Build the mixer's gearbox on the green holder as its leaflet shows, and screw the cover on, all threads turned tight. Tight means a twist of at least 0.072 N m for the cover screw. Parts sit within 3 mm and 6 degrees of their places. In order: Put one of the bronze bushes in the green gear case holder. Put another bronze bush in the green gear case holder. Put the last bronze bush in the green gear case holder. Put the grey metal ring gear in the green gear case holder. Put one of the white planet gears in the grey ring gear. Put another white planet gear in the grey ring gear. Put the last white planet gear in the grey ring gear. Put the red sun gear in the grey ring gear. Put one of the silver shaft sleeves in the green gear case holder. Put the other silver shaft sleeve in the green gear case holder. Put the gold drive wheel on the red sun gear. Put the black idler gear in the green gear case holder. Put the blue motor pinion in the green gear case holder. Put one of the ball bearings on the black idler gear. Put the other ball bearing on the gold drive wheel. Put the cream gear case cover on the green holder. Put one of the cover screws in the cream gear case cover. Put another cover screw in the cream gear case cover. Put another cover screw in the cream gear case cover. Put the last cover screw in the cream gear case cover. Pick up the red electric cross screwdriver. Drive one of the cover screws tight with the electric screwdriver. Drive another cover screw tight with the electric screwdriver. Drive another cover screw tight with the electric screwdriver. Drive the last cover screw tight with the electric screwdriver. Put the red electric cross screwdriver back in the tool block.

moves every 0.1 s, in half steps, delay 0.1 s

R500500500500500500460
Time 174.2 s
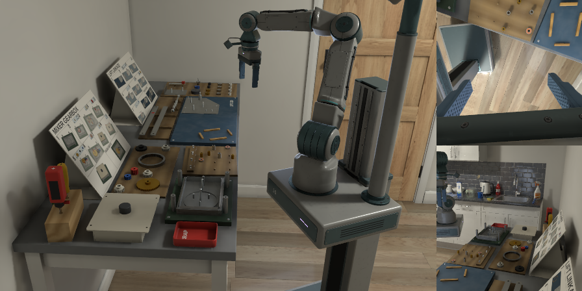C526 R531629661500600500464500593110e608570618

R494508498500498500460
R486520498500498500460
R470542496500494500460
R452564493500492500473
R438584491500490500500
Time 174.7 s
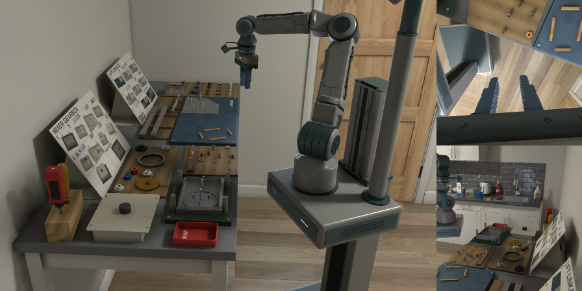C526 R527635661500600500462500592026e606571620

R432592491500488500500
R430594489500488500500
R430594489500488500500
R430594489500488502500
R430596491502488502500
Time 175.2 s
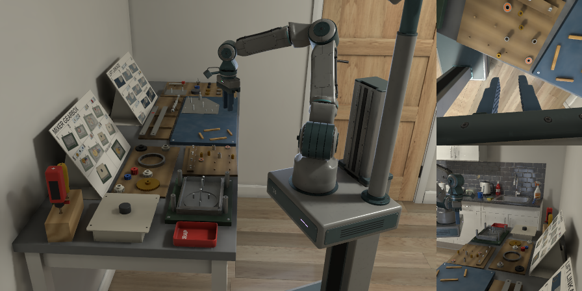C526 R508661658500600499452501588026e590580636

R430596491502488502500
R430594489500488500500
R432592489500488500500
R434588491500488500500
R444578493502490502500
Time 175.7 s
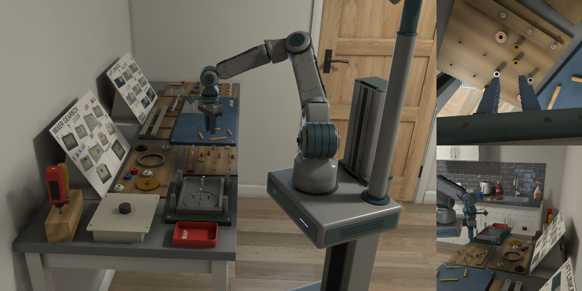C526 R492682656501600500444501583026e575591645

R458566496502492502500
R474548496
R486532498
R494516498
hold
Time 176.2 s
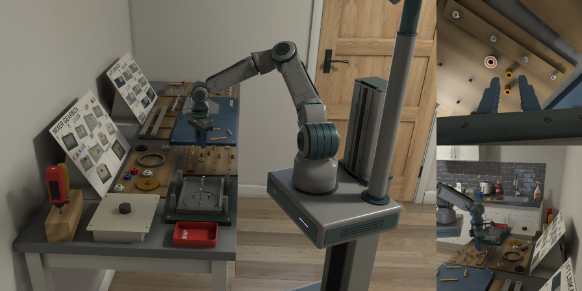C526 R484696655500600500440500580026e564601650

hold
hold
R502504502500502500500
R502510502500506500500
R502518502500510500500
R502524502500512500500
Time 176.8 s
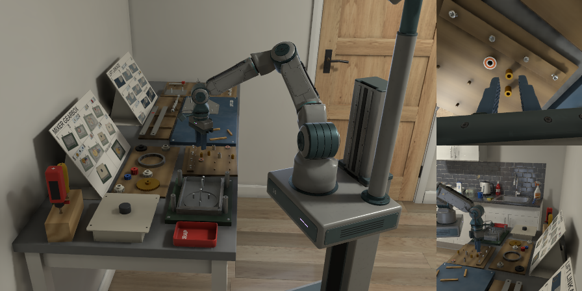C526 R484698655500600500442500582026e564602650

R502530502500510500500
R502532500
R500528498
R500518498
hold
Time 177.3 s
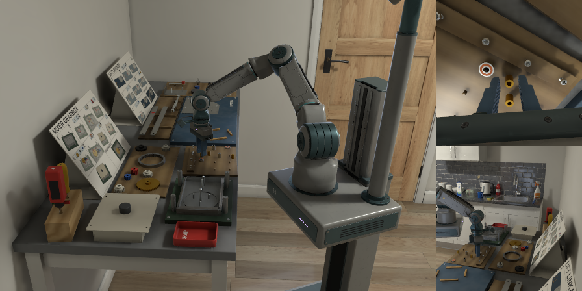C526 R484705655500600500447500585026e562605652

hold
R500500500500500500474
hold
hold
hold
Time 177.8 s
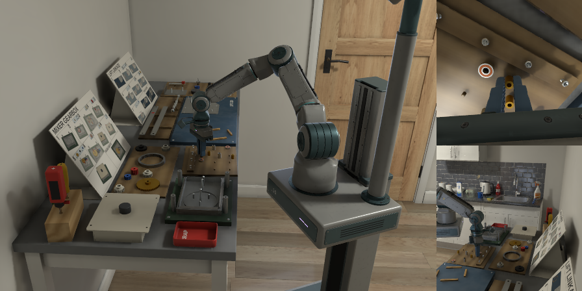C526 R485705655500600500447500585011e562605652

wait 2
R500486496
R502472486500502500500
R505462456500504500500
R509464422500506500500
R509468398500506500500
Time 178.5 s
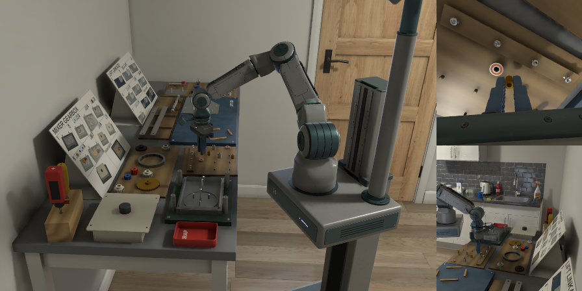C526 R485699647500600500449500586011e563599649

R511472388500508500500
R511474384498508500500
R511474382498508498500
R511474382498508498500
R511474384500508500500
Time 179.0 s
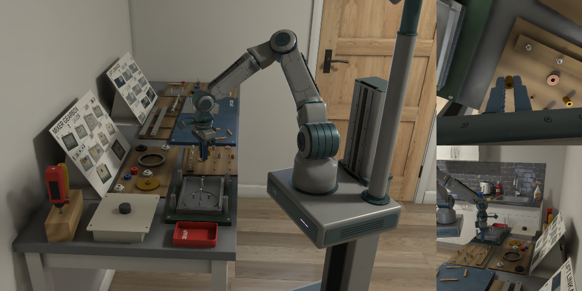C526 R488692618500600500455500589011e559587638

R511474384500508500500
R513474384498508500500
R511476382498508500500
R511476384498508500500
R511476388500508498500
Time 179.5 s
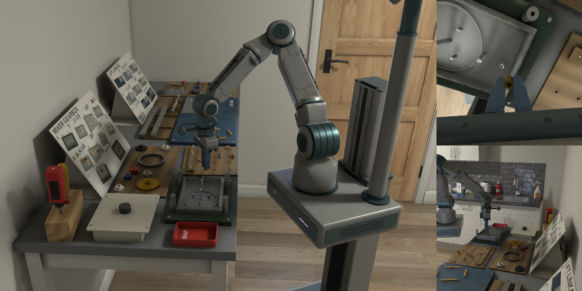C526 R491686588500600500461500592011e553577625

R509478396500508500500
R507486412500506500500
R507496432498504500500
R504508460
R502516482498502500500
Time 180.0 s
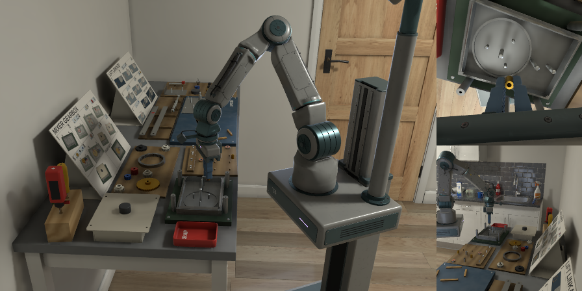C526 R493683568500600500466500594011e546573615

hold
R500504498
hold
hold
R500512502
R502526504
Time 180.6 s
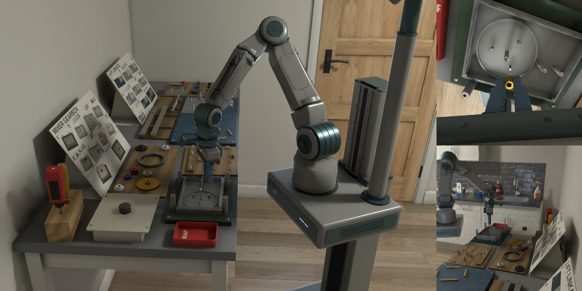C526 R493686567500600500467500594011e545573615

R502542502
R500546500
R500538500
R500526500
R502520500
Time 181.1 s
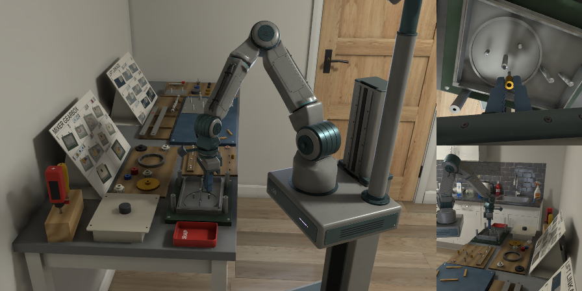C526 R493695568500600500466500594011e538577615

R500520500
R500520500
R500520500
R500518500
R500514500
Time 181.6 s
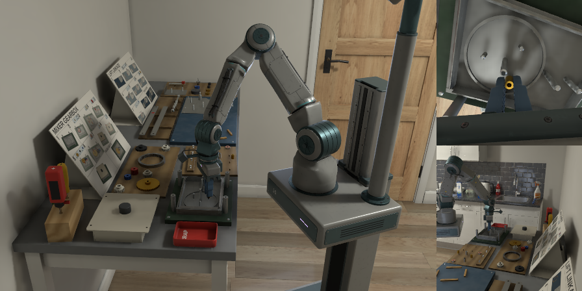C526 R493700568500600500467500594011e534580615

hold
R500502500
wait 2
R500502500500500500510
R500502500500500500507
hold
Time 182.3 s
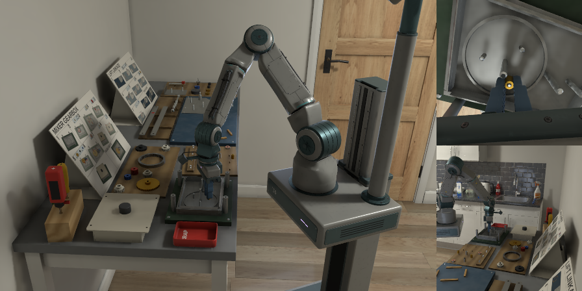C526 R493701568500600500466500594021e534580615

hold
R500490500
R500476500
R500458506500500500509
R500440514500502500500
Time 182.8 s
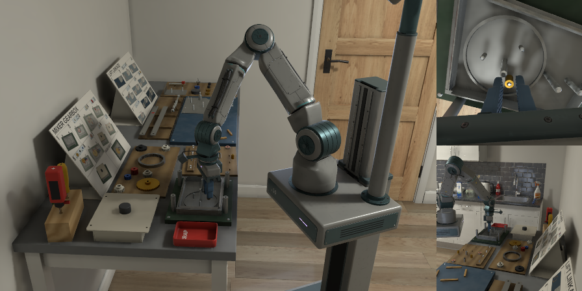C526 R493698568500600500466500594018e537578615

R500442538500504500500
R501464568500506500500
R499488598500510500500
R499502614500512500500
R499506618500512500500
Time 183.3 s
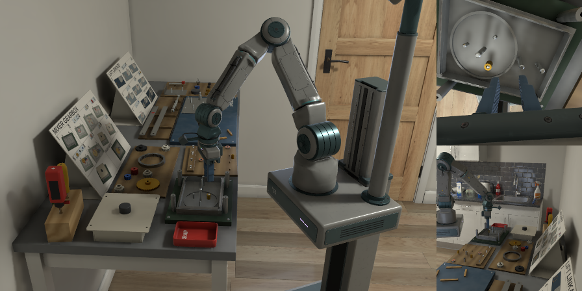C526 R493689584500600500472500596027e552575623

R501508618500510500500
R499508620500512500500
R501508620502512500500
R501508620502512500500
R499508618502512500500
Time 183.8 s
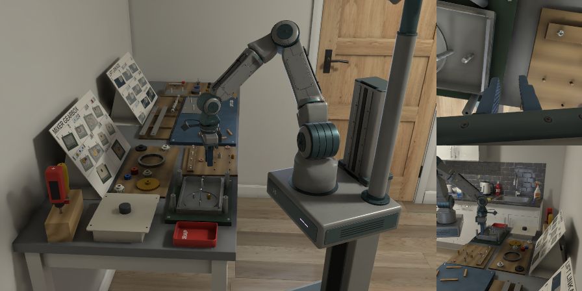C526 R493691611500600499481500598027e561580632

R499508620500512500500
R499508618500512500500
R501508616500512500500
R499506612502510500500
R499508600502510500500
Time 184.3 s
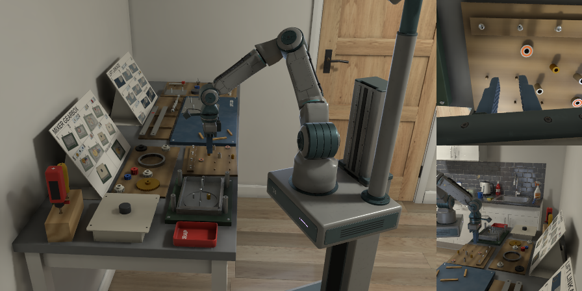C526 R493693644500600499492501600027e569590643

R499512580502508500500
R499516554
R500516530502502500500
R500514512500502500500
hold
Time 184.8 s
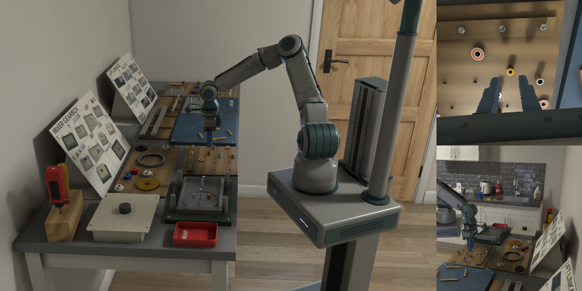C526 R493696659500600500497500600027e569595647

hold
hold
R498510498
R496520498
R496532498
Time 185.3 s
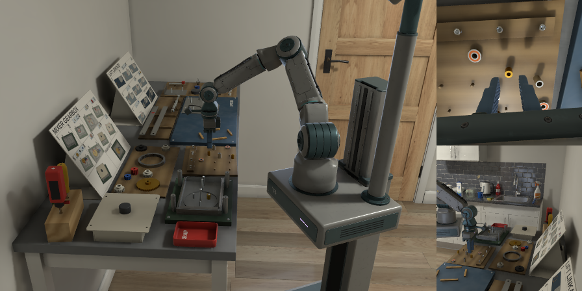C526 R493699659500600500497500600027e568597648

R498536498
R500532500e486510504
R500520500e490504500
R500508500e496502500
hold
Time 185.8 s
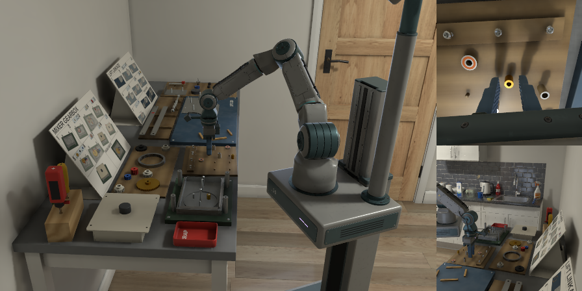C526 R492705659500600500497500600027e566599649

R500500500
R500500500500500500473
hold
R500500500
hold
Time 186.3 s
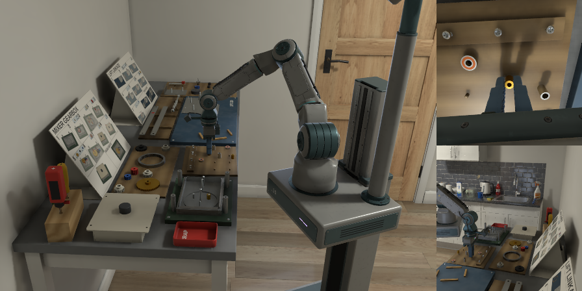C526 R492705659500600500497500600012e566599649

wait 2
R500488494
R498476484
R495470456
R491472426
R487474404
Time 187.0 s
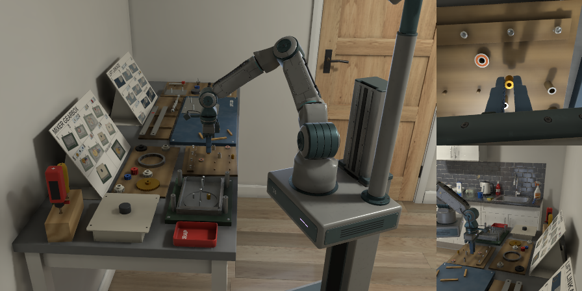C526 R492701654500600500497500600012e566596647

R485476396
R485478392
R487480392
R487478392
R487478392
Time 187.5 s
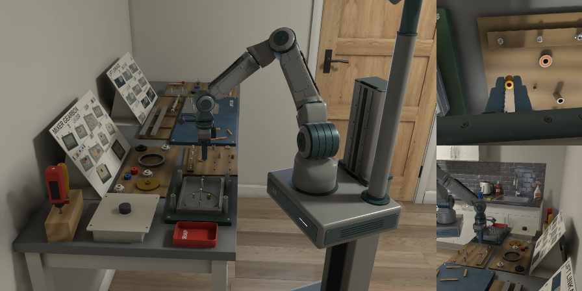C526 R488695627500600500497500600011e560587639

R485478392
R485480392
R485478392
R485478392
R487482392
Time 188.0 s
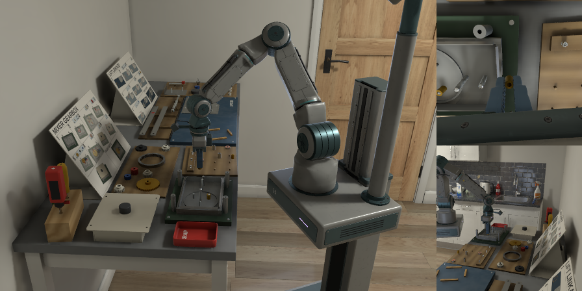C526 R484689597500600500497500600011e549579626

R487488394
R485500400
R487512408
R491522426
R493526448500500500500
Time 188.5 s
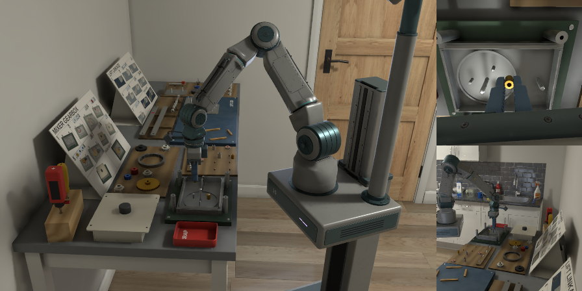C526 R481689574500600500497500600011e539578617

R496526472
R498520488
R500512498
R500504500
hold
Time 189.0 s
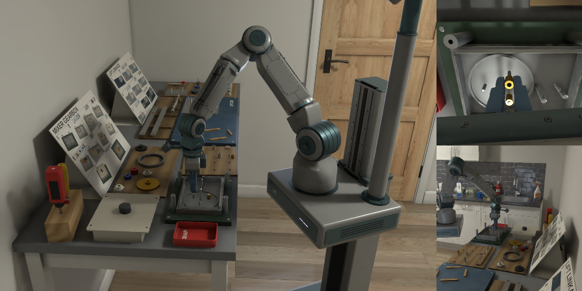C526 R480694569500600500497500600011e532581614

hold
R500502500
R500508500
R500514500
R500518500
R500522500
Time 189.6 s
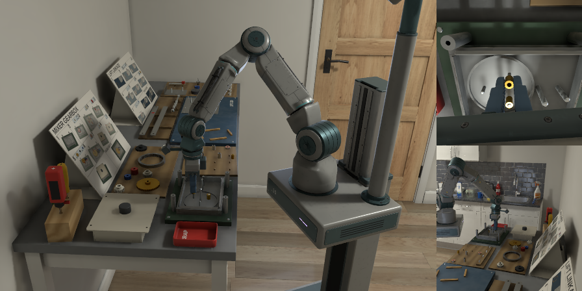C526 R480697569500600500497500600011e531582614

R500522500e486506494
R500518500
R500512500
R500508500
hold
